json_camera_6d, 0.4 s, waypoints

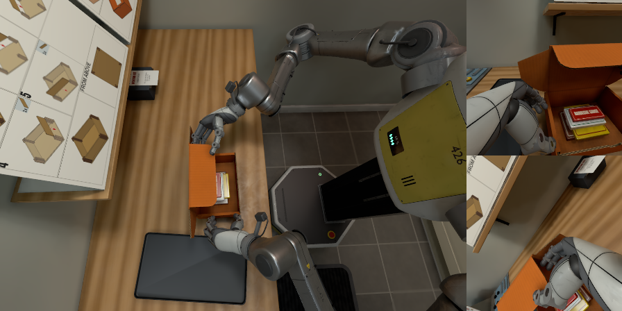R -89 -19 656, -25 95 -17, -78 -10 62, 48, tips 13 18 134, 24 82 135, 6 83 135, -11 81 132. L -28 203 690, -7 -21 97, 97 -23 2, 57, tips 13 -14 134, 25 -87 136, 6 -87 135, -11 -88 131. Base. Camera 814, 3 -34 -94
{"right": {"position": [-0.089, -0.019, 0.656], "rotation": [-0.573, -0.287, -0.768, -0.779, -0.099, 0.619], "gripper": 0.048, "thumb": [0.013, 0.018, 0.134], "index": [0.024, 0.082, 0.135], "middle": [0.006, 0.083, 0.135], "ring": [-0.011, 0.081, 0.132]}, "left": {"position": [-0.028, 0.203, 0.690], "rotation": [-0.221, -0.950, -0.223, 0.973, -0.230, 0.019], "gripper": 0.057, "thumb": [0.013, -0.014, 0.134], "index": [0.025, -0.087, 0.136], "middle": [0.006, -0.087, 0.135], "ring": [-0.011, -0.088, 0.131]}, "base": [0.000, 0.000, 0.000]}

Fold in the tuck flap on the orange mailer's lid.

{"right": {"position": [-0.080, -0.061, 0.666], "rotation": [-0.575, -0.291, -0.765, -0.778, -0.096, 0.621], "gripper": 0.056, "thumb": [0.013, 0.015, 0.134], "index": [0.024, 0.086, 0.135], "middle": [0.006, 0.087, 0.135], "ring": [-0.011, 0.087, 0.132]}, "left": {"position": [-0.027, 0.205, 0.702], "rotation": [-0.217, -0.953, -0.212, 0.973, -0.228, 0.027], "gripper": 0.062, "thumb": [0.012, -0.011, 0.134], "index": [0.026, -0.090, 0.136], "middle": [0.006, -0.087, 0.135], "ring": [-0.011, -0.088, 0.131]}, "base": [0.000, 0.000, 0.000]}
